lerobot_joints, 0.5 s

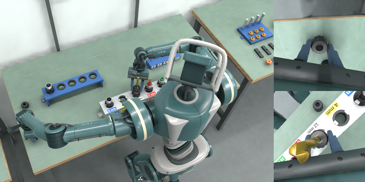R joints 79 16 -91 93 -75 78 -74, 349 46 924, -39 25 -89, 54 84 0, 40. L joints 88 80 -122 64 -74 59 55, 360 637 819, 0 0 -100, 96 -26 0, 40. Torso joints 414. Base. Camera -480 543 2307, 49 -29 -82, -44 -90 6
{"right_j1.pos": 78.9, "right_j2.pos": 15.9, "right_j3.pos": -91.0, "right_j4.pos": 93.3, "right_j5.pos": -74.5, "right_j6.pos": 77.5, "right_j7.pos": -73.5, "right_grip.pos": 37, "left_j1.pos": 88.1, "left_j2.pos": 79.7, "left_j3.pos": -122.5, "left_j4.pos": 64.3, "left_j5.pos": -74.0, "left_j6.pos": 59.5, "left_j7.pos": 55.1, "left_grip.pos": 37, "t1.pos": 413.9, "forward.pos": 0.0, "left.pos": 0.0, "turn_left.pos": 0.0}

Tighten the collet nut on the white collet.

{"right_j1.pos": 78.8, "right_j2.pos": 16.4, "right_j3.pos": -90.8, "right_j4.pos": 93.8, "right_j5.pos": -74.3, "right_j6.pos": 77.0, "right_j7.pos": -72.0, "right_grip.pos": 49, "left_j1.pos": 88.0, "left_j2.pos": 79.6, "left_j3.pos": -122.5, "left_j4.pos": 64.2, "left_j5.pos": -74.0, "left_j6.pos": 59.4, "left_j7.pos": 55.1, "left_grip.pos": 28, "t1.pos": 413.9, "forward.pos": -0.1, "left.pos": -0.1, "turn_left.pos": 0.0}
